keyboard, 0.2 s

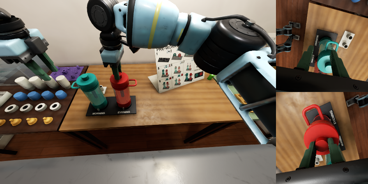R -89 266 321, -1 100 0, -12 0 -99, 28. L -318 212 264, 0 100 0, -6 0 100, 39. Base. Camera 518, 0 77 63, 100 0 0

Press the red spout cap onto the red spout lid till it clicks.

R> f3 x9
